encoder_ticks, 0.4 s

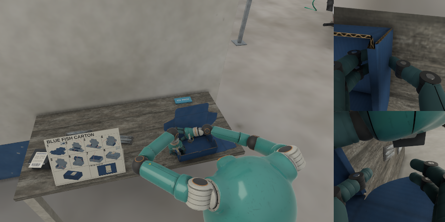R joints 56 24 -47 82 80 -28 -33, 553 129 127, 35 88 -31, 11 29 95, 56, tips 0 -34 145, 12 39 146, -12 39 147. L joints 71 51 -68 97 80 -73 -37, 469 124 36, 1 -19 -98, 10 98 -19, 17, tips 0 6 144, 12 -29 146, -12 -29 146. Torso joints 471. Base. Camera -284 518 1236, 67 -28 -69, -37 -93 2
2688,2323,1511,2984,2955,1732,1668,56,0,-34,145,12,39,146,-12,39,147,2860,2623,1276,3148,2958,1218,1631,17,0,6,144,12,-29,146,-12,-29,146,471,0,0,2048

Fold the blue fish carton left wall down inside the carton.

2692,2324,1512,2986,2953,1729,1673,68,0,-46,146,12,39,146,-12,39,147,2863,2620,1273,3147,2956,1212,1635,3,0,-15,133,12,-11,141,-12,-9,141,470,0,0,2048
